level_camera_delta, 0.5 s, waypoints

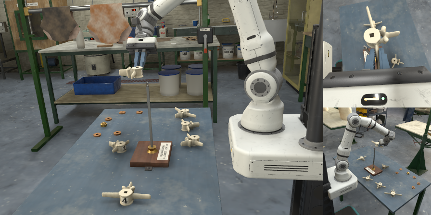R -96 216 1065, -15 73 -66, -97 1 23, 9. Base. Camera 557, -2 33 94, 100 6 0

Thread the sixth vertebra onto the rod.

R530509499500499500491 B500500500
